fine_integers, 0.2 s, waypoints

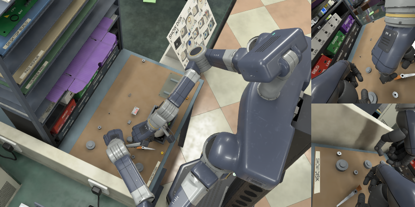R 394 132 931, -1 -1 -100, 68 74 -1, 11, tips 17 28 106, 18 65 107, 6 43 74, -10 40 65, -21 39 59. L 467 198 983, -1 0 -100, -65 76 1, 10, tips 17 -29 106, 18 -65 107, 6 -43 74, -10 -40 66, -21 -39 60. Base. Camera 129 654 2359, 18 -45 -88, -91 -42 3
39442,13225,93070,-11382,-29229,126,1128,1714,2781,10606,1754,6473,10743,614,4346,7416,-1008,4017,6536,-2145,3926,5917,46748,19810,98312,10784,-29426,-107,961,1743,-2926,10620,1758,-6451,10739,646,-4323,7420,-973,-4040,6599,-2143,-3895,5964,0,0,0

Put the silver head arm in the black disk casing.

39538,13491,91870,-11469,-29231,98,1119,1720,2848,10627,1681,6558,10767,609,4364,7428,-971,3940,6486,-2069,3920,5929,46809,19887,98284,10777,-29435,-77,1025,1741,-2925,10610,1749,-6436,10728,644,-4334,7442,-975,-4043,6615,-2088,-3896,5894,17,29,11
